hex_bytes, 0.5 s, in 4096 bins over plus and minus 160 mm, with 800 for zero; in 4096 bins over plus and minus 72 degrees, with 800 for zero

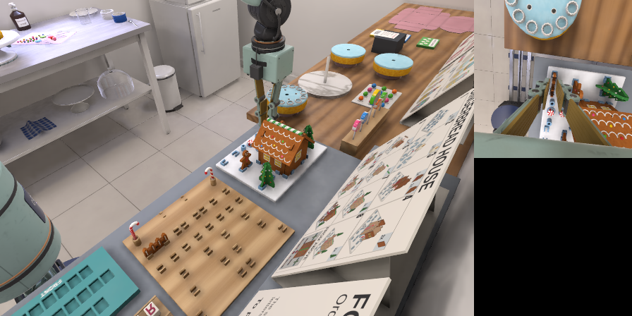R 65 543 769, 0 100 -1, 75 0 -66, 18. Base. Camera 1494, -4 67 74, 100 6 0

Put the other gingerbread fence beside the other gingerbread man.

6BE82F588800800800E5C800800800
